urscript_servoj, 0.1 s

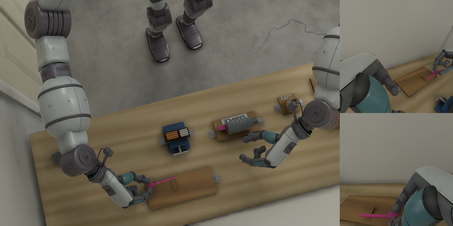R joints 29 38 -7 72 82 -51 2, 750 -412 44, 10 70 -71, 99 -14 1, 1, tips 22 43 152, 24 73 154, 9 56 79. L joints 75 26 -87 66 126 -36 -10, 763 -73 101, -39 -60 -70, -84 55 0, 19, tips 21 -30 153, 23 -86 155, 9 -54 93. Torso joints 553. Base. Camera 794 -353 1368, -18 8 -98, 38 93 0
servoj([0.5064, 0.6590, -0.1249, 1.2575, 1.4233, -0.8871, 0.0320]) # right
rq_move(254) # right
set_thumb([0.022, 0.043, 0.152]) # right
set_index([0.024, 0.073, 0.154]) # right
set_middle([0.009, 0.056, 0.079]) # right
servoj([1.3125, 0.4531, -1.5099, 1.1482, 2.1908, -0.6254, -0.1685]) # left
rq_move(214) # left
set_thumb([0.021, -0.030, 0.153]) # left
set_index([0.023, -0.086, 0.155]) # left
set_middle([0.009, -0.054, 0.093]) # left
set_torso([0.553])
set_base([0.000, 0.000, 0.0000])

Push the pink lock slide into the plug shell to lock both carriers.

servoj([0.3722, 0.7127, -0.0668, 1.4067, 1.4290, -0.8666, 0.1074]) # right
rq_move(255) # right
set_thumb([0.024, 0.055, 0.149]) # right
set_index([0.026, 0.062, 0.151]) # right
servoj([1.3133, 0.4541, -1.5107, 1.1507, 2.1899, -0.6241, -0.1670]) # left
rq_move(213) # left
set_index([0.022, -0.085, 0.155]) # left
